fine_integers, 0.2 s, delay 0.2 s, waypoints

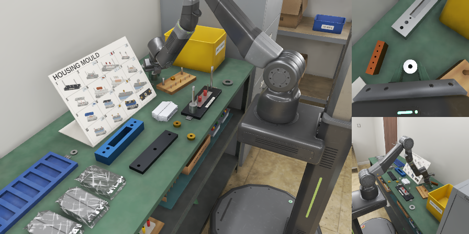R 696 -146 30, 37 -37 -85, -71 -71 0, 33. Base. Camera -60 1014 761, 39 -71 -59, -88 -47 -2
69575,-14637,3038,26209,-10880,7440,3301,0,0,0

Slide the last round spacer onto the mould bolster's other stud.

69182,-14637,3803,26067,-10935,7463,0,43,38,-5
